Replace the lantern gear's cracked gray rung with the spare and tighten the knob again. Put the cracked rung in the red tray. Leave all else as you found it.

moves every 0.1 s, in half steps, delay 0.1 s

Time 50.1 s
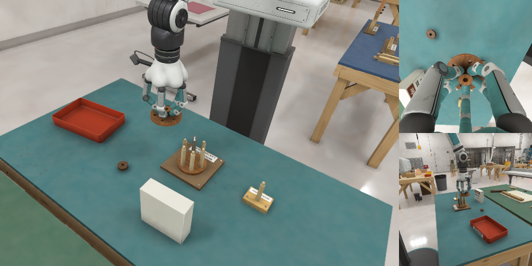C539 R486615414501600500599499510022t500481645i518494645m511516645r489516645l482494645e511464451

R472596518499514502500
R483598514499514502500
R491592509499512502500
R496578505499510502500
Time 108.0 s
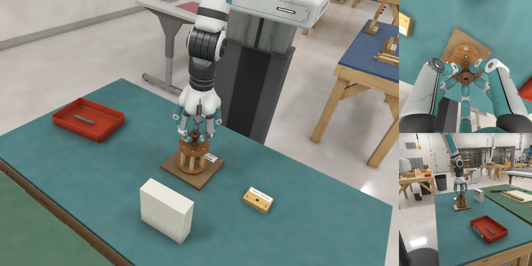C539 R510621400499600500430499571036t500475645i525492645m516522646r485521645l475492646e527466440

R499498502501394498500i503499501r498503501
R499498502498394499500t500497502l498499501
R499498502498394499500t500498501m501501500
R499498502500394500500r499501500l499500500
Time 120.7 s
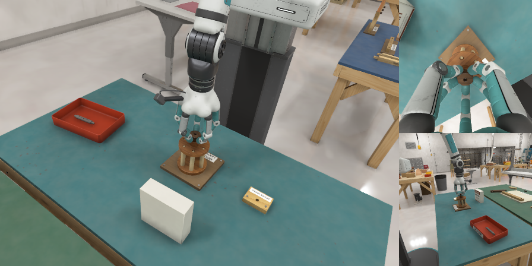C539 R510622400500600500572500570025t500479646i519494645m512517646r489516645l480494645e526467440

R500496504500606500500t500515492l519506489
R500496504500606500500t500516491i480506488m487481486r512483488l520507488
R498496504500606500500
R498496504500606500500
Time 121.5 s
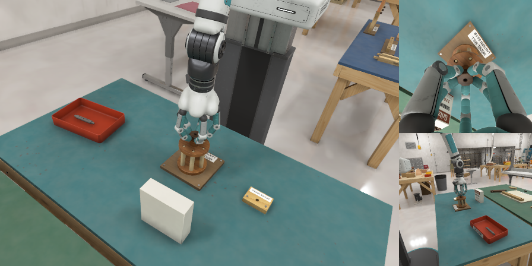C539 R510622400500600500564500423025t500479646i519494645m512517646r489516645l480494645e526467440

R500496504500606500500
R500496504501606498500t500515491i481506488r511483488l519507489
R500496504501606498500
R500496504500606500500
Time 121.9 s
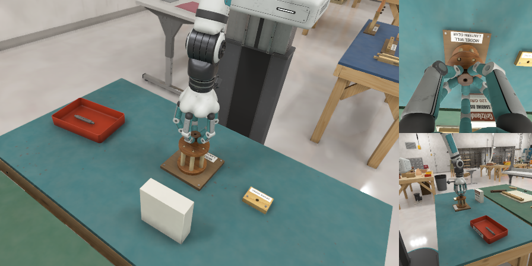C539 R510622400500600500500500400025t500479646i519494645m512517646r489516645l480494645e526467440

R500496504500606500500t500516491i479506487m486480485r512482487l520507488
R500496504500606500500
R500496504500606500500t500517490m486479484l521507487
R500496504500606500500
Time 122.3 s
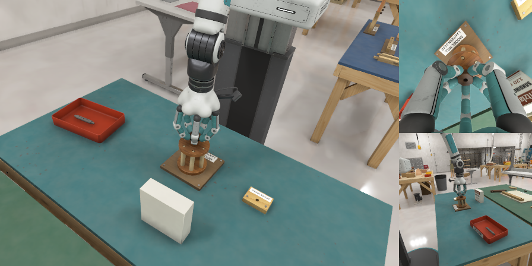C539 R510622400500600500423500437025t500480645i519494645m512517646r489516645l480494645e526467440

R500496504500606500500
R500496504500606500500
R500496504498606499500
R500496504498606499500
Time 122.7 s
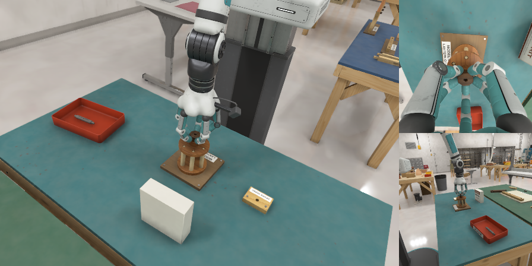C539 R510622400500600500400500501025t500480645i519494645m512517646r489516645l481494645e526467440

R501496503500606500500
R501496503500606500500
R501496503500606500500
R501496503500606500500
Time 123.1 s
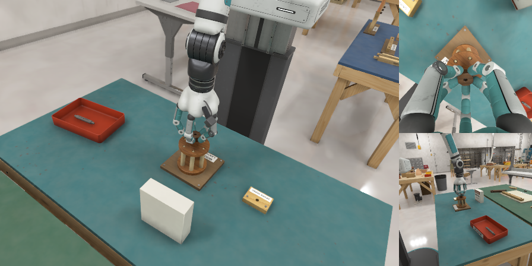C539 R510622400500600500430500572025t500479645i519494645m512517646r489516645l481494645e526467440

R501496503500606500500
R501496503500596500500
R500496504500582500500
R498496504500554500500
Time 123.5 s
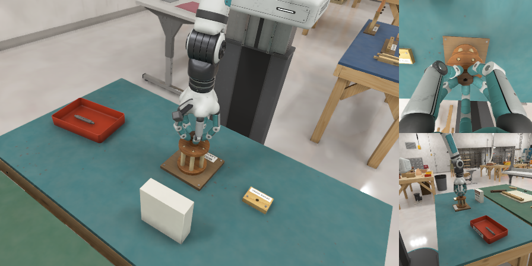C539 R510622400500600500499500600024t500479645i519494645m512517645r489516645l481494645e526467440

hold
R501496503500504500500
hold
hold
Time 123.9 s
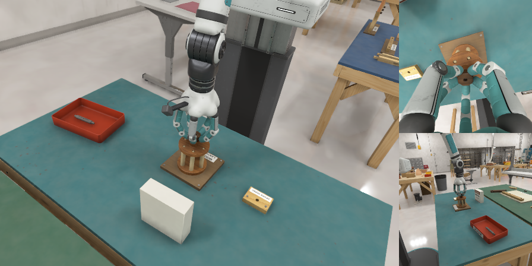C539 R510622400500600500523500597024t500479646i519494645m512517645r489516645l481494645e526467440

R498496504498496499500t500516491i480506488m486481486r511483488l518507489
R498496504498494499500t500507497i491503496m493491495r505492496l509503496
Rt500499500i500500501m501500500r501500500l501500500
Ri501500500m501500500r500501500l499500500
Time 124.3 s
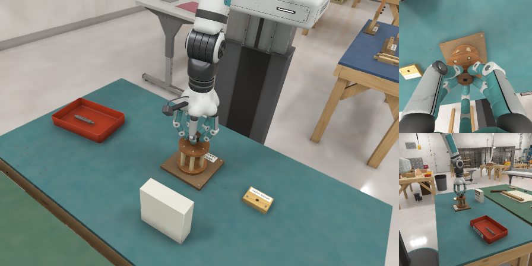C539 R510622400500600500521500598025t500479646i520494646m512517646r489516645l480493645e526467440

Rm501500499
R499498502500494500500t500500499i500500499m500500499r500501499l500501499
R499498502500470500500t500499499i501499499m501501499r499501499l499500499
R501498503500442500500t500497499i503499499m502503500r498503499l497500499
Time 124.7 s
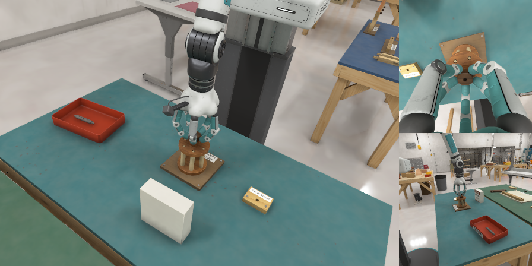C539 R510622400500600500512500599029t500477646i521494646m513518645r487518645l478492645e526467440

R501498503500418500500
R499498502500404500500i503499500m501502500r499502500
R499498502500398500500i501499500l500500501
R499498502500396500500t500499501i501499501m501501500r499501501l500500501
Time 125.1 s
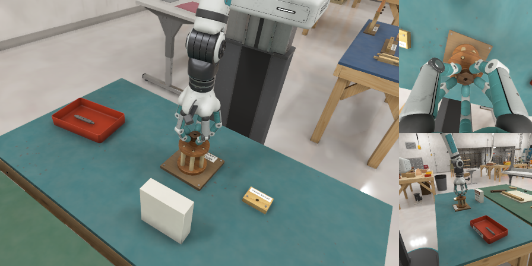C539 R510622400500600500455500589035t500474645i524493645m515521645r486520644l476492645e526467440

R499498502500396500500i501499501m501501501r498502502l499499501
R499498502498396499500t500499501m501501501l498499501
R498498504498396499500t500499501i501500501m501501501
R498498504500396500500
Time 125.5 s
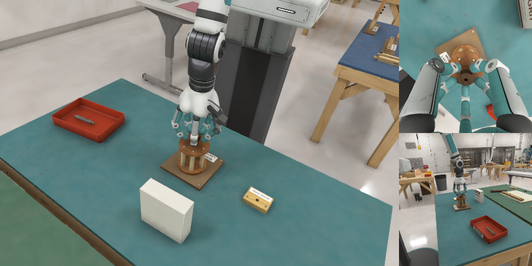C539 R510622400500600500403500523038t500473646i526492646m516522646r484522646l474491646e526467440

R499498502500396500500r499501500
R499498502500398500500
R499498502500398500500
R499498502500396500500
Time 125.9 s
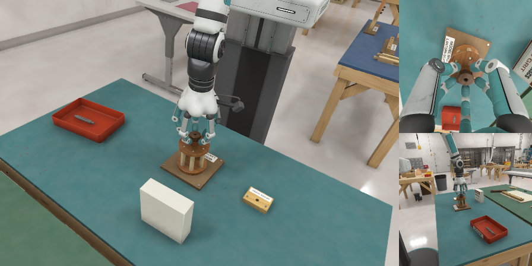C539 R510622400500600500409500458039t500472647i526492647m516522646r484523646l474491646e526467440

R501498503500396500500
R500498504500396500500
R499498502500396500500
R499498502500396500500
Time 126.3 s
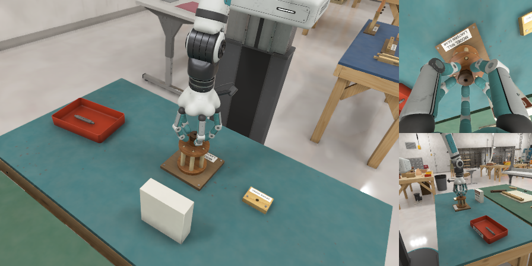C539 R510622400500600500475500403040t500472647i526492647m516522646r484523646l474491646e526467440

R499498502500396500500
R498498504500394500500
R499498502500392500500
R501498503500392500500
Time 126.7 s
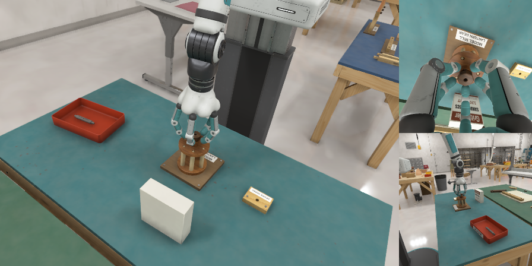C539 R510622400500600500551500414040t500472647i526492647m516522646r484523646l474491646e526467440

R501498503500392500500
R498498504500394500500
R499498502500398500500
R499498502500412500500
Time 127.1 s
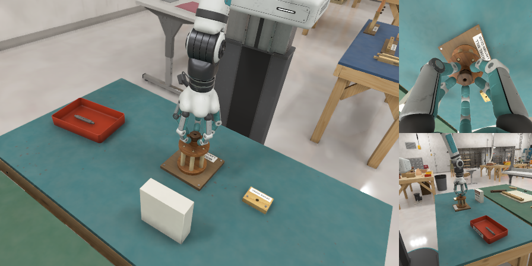C539 R510622400500600501594500466040t500472647i526492647m516522646r484523646l474491646e526467440

R499498502500430500500
R498498504500460500500
hold
hold
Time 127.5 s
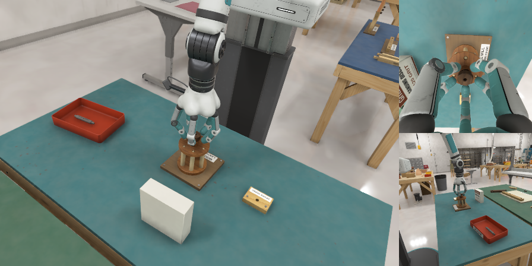C539 R510622400500600501600500508040t500472647i526492647m516522646r484523646l474491646e526467440

Rt500501500
R501498503498502499500t500504500i496501500m498497500r502498500l503501500
R501500503498504499500t500505500i495501500m497496500r502497500l504501500
R499498502500504500500t500506500i495501500r502497500l504502500
Rt500505500i495502500m497496500r502496500l504502500
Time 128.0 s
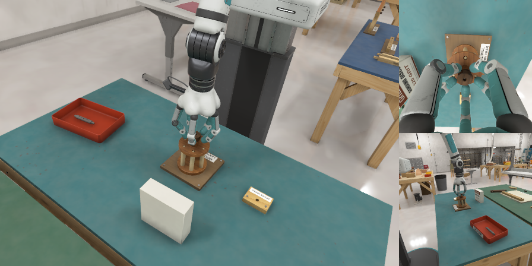C539 R510622400500600500600500506033t500476647i523492647m514520647r485521646l476492646e526467440

R499498502t500504500i496502500m497496500r502496500l504502500
R499500502500506500500t500500499i499500499r503496500l502500500
R501500503500526500500t500503499i497501499m499499499r501500500l502500499
R501498503500552500500t500513493i483505491m490487491r509488492l516504491
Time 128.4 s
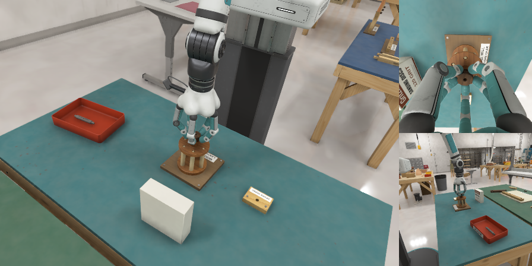C539 R510622400500600501600500502028t500478647i521493647m513517647r487518647l478493647e526467440

R498498504500574500500t500522488i472510482m483478482r515479483l527508482
R499498502500588500500t500524486i470510479m482476480r517476481l530509480
R499498502498594499500t500521487i472508481m483478482r516478483l528507482
R499498502498596499500t500520488i474507482m484479483r515479484l527506483
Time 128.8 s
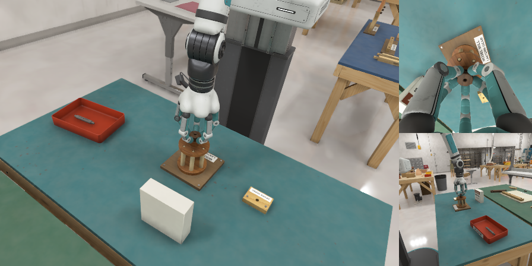C539 R510622400500600501589500455024t500481646i519495646m512515646r488517645l480495646e526467440

R499496502500596500500t500519489i475507483m484480484r514480485l526505484
R499496502500596500500i475507484l525505485
R499498502500596500500i475506484
R498498504500596500500t500518490m485481485r514481486l525504485
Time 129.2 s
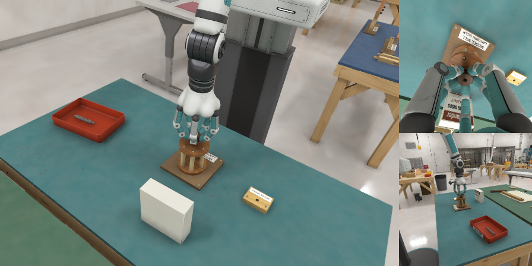C539 R510622400500600500538500408024t500481646i519495646m512515646r488517645l480495646e526467440

R498498504500596500500i476506485
R498498504500594500500
R498498504500584500500r513481486l525504486
R498498504500570500500m484482485l525503486
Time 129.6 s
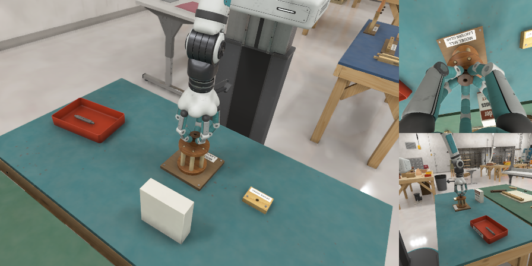C539 R510622400500600500469501405024t500481646i519494646m512515646r488517645l480495646e526467440

R500498504500552500500
R500498504500540500500
R500498504500542500500r511481487l525502486
R500498504499548502500m483483485l524501486
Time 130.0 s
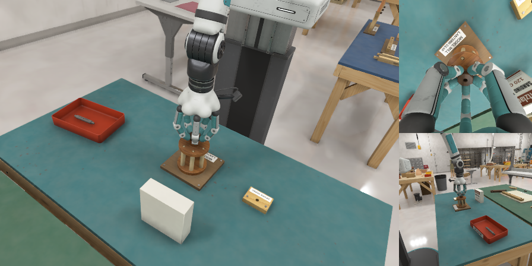C539 R510622400501600500433501426024t500481646i519494646m513515646r489517645l480495646e526467440

R500498504499550502500
R498498504500552500500
R498498504500552500500t500517490i477508485m482484485r510480487l525500486
R500498504500550500500
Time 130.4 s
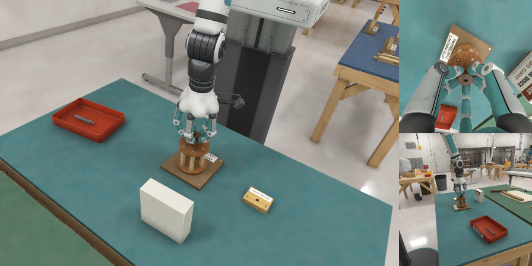C539 R510622400500600500411500454024t500481646i519493646m513515646r489517645l480495646e526467440

R500498504500546500500t500518490i477509485m480485485r509480487l525499486
R500498504500538500500
R500498504500522500500i476510485m479485485r508479487l526498486
hold
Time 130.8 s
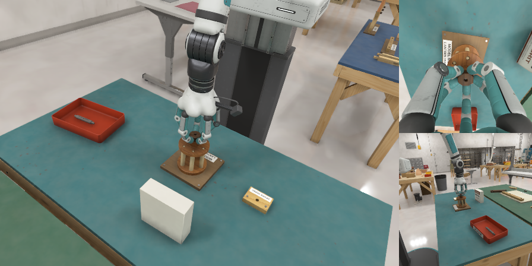C539 R510622400500600500401500485024t500481646i519493646m514514646r490518645l480495646e526467440

hold
R498498504500514500500i477511485m478486485r506478487l525498486
R498498504500526500500
R500498504500534500500
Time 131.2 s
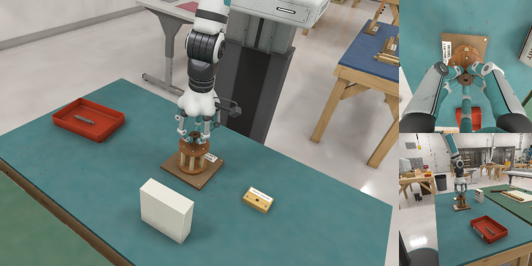C539 R510622400500600500400500491024t500481646i519493646m514514646r490518645l480495646e526467440

R500498504500540500500i478512485l525497486
R500498504500544500500
R500498504500544500500
R500498504500540500500t501517490m477487485r505478487l523501486
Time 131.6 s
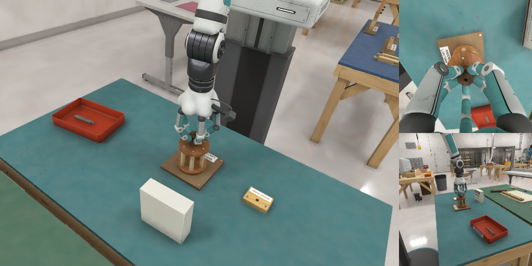C539 R510622400500600500402500518024t500481646i519493646m514515646r490517645l481492646e526467440

R498496504500532500500t501517490l520506488
R498496504500520500500
Rt501518490r505477487l519507488
hold
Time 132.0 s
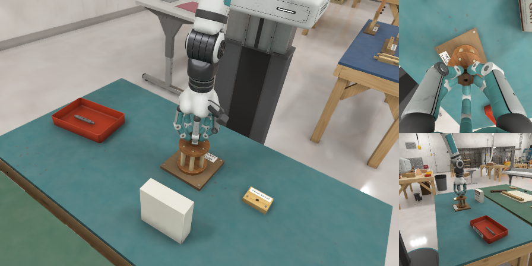C539 R510622400500600500408500538024t500481646i519493646m514515646r490518645l483490645e526467440

Rt501518490i478513485r504476486l520507487
Rt501513493i483509490m484486489r507483490l515506491
Rt500505498i494503497m493496497r501493497l505502497
R498494504t500499500i501500500m500501500r499500500l500499500
Rr499500500l499500500
Rm499501500r499500500l499500500
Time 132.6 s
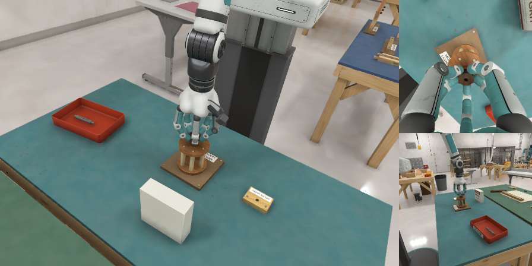C539 R510622400500600500408500539027t500480647i520491647m516515646r490519645l482490645e526467440

Rt500500499i500501499m499501499r499500499
Rt500498499i502500499m500503499r498502499l497499499
Rt500493499i507499499m502507499r495505500l493499500
R499496502t500488500i511498500m504512500r492508502l489499501
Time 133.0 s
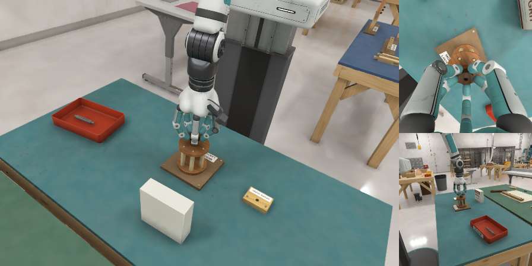C539 R510622400500600500408500540033t500476646i523491646m517518646r488521645l479489645e526467440

R501486503t500488500i512497500m505512500r491510501l487499501
R500470504t500489501i511497501m506511501r491510501l486498501
R501448507t500490500i511497500m506509500r491510500l487497500
R503432512t500489500i511497500m506509500r492510500l487497500
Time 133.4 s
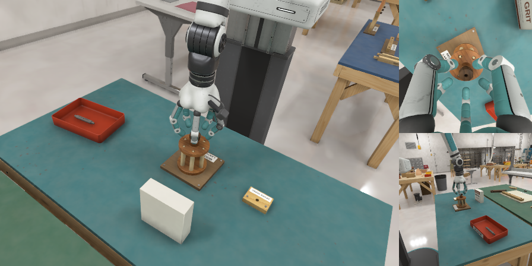C539 R510617400500600500408500540059t500463647i535488646m522530646r479531646l466488646e527464442

R513432534t500489500i511497500m507510500r492510500l488497500
R523444561t500489500i511496500m507510500r492510500l488497500
R530464579t500489500i511496500m507510500r492510500l488496500
R535482588t500488500i512496500m507510500r493510500l488496500
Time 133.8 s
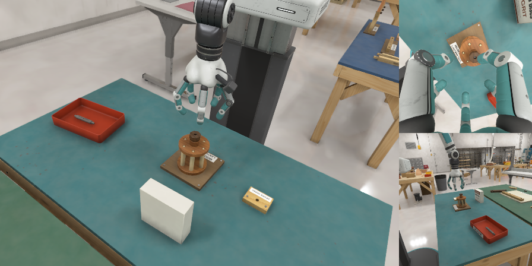C539 R515604411500600499408500540090t500448647i549484646m531542646r468544646l450484646e532450454

R535494588t500488500i512496500m507510500r493510500l488496500
R532498580t500489500i512496500m507510500r493509500l489496500
R523500561t500492500
R515500540r498503500l496499500
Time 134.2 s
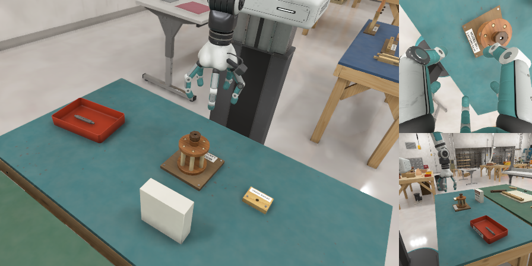C539 R522603428500600499408500540117t500434647i562480647m539553646r460554647l437479646e535445461

R506498520
R501498507
hold
hold
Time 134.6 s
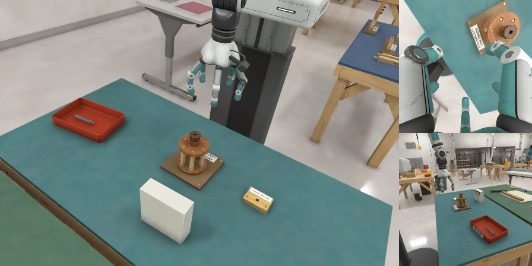C539 R523603430500600500408500540120t500432647i564479647m540555646r460555647l436479646e535444461

hold
hold
hold
hold
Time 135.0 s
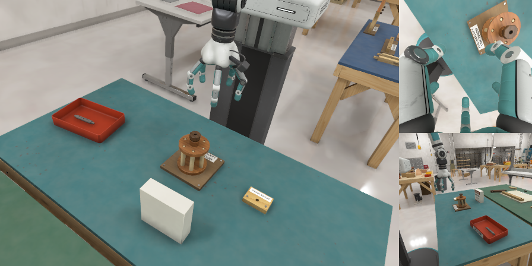C539 R523603430500600500408500540120t500432647i564479647m540555646r460555647l436479646e535445461

hold
hold
hold
hold
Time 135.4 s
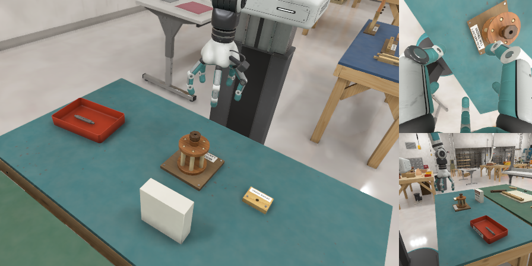C539 R523603430500600500408500540120t500432647i564479647m540555646r460555647l436479646e535445461

done
